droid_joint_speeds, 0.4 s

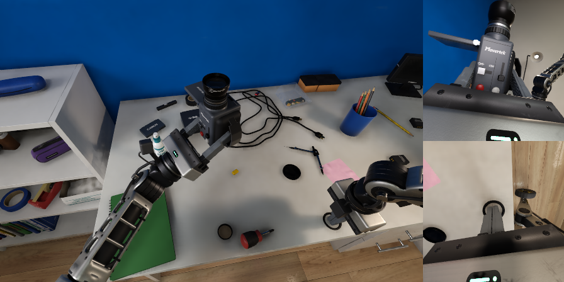R joints 73 67 -117 112 -116 55 -51, 318 -313 12, 0 0 -100, -96 -27 0, 0. L joints -3 9 -20 98 -42 42 -122, 431 9 235, 51 -73 47, -82 -57 -1, 68. Torso joints 429. Base. Head 3 50. Camera 117 4 558, 64 3 -77, 5 -100 0

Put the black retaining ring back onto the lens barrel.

[0.00, 0.00, 0.00, 0.00, 0.00, 0.00, 0.00, 0.95, 0.00, 0.00, 0.00, 0.00, 0.00, 0.00, 0.00, 0.48, 0.000, 0.000, 0.000, 0.000, 0.00, 0.00]
